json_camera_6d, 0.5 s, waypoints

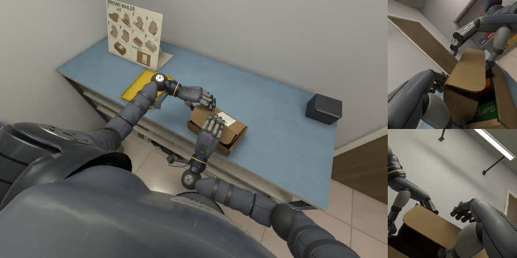R 69 -18 600, 40 -61 68, 12 -70 -71, 70, tips 15 4 124, 21 89 126, 4 89 125, -12 90 122, -28 92 108. L 45 -87 676, 58 48 66, -76 0 66, 75, tips 15 -1 122, 21 -92 125, 4 -91 125, -12 -93 122, -27 -94 108. Base. Head 26 60. Camera 1451, 0 -50 -87
{"right": {"position": [0.069, -0.018, 0.600], "rotation": [-0.907, -0.367, 0.209, 0.120, -0.698, -0.706], "gripper": 0.070, "thumb": [0.015, 0.004, 0.124], "index": [0.021, 0.089, 0.126], "middle": [0.004, 0.089, 0.125], "ring": [-0.012, 0.090, 0.122], "little": [-0.028, 0.092, 0.108]}, "left": {"position": [0.045, -0.087, 0.676], "rotation": [-0.310, 0.878, -0.364, -0.755, 0.005, 0.655], "gripper": 0.075, "thumb": [0.015, -0.001, 0.122], "index": [0.021, -0.092, 0.125], "middle": [0.004, -0.091, 0.125], "ring": [-0.012, -0.093, 0.122], "little": [-0.027, -0.094, 0.108]}, "base": [0.000, 0.000, 0.000], "head": [0.455, 1.047]}

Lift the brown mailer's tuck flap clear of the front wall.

{"right": {"position": [0.053, -0.020, 0.562], "rotation": [-0.907, -0.366, 0.210, 0.119, -0.699, -0.705], "gripper": 0.069, "thumb": [0.015, 0.004, 0.125], "index": [0.021, 0.089, 0.125], "middle": [0.004, 0.090, 0.125], "ring": [-0.012, 0.090, 0.122], "little": [-0.028, 0.091, 0.109]}, "left": {"position": [0.045, -0.084, 0.682], "rotation": [-0.311, 0.875, -0.371, -0.754, 0.011, 0.657], "gripper": 0.085, "thumb": [0.018, 0.009, 0.121], "index": [0.021, -0.091, 0.126], "middle": [0.004, -0.091, 0.125], "ring": [-0.012, -0.092, 0.122], "little": [-0.027, -0.094, 0.108]}, "base": [0.000, 0.000, 0.000], "head": [0.455, 1.047]}
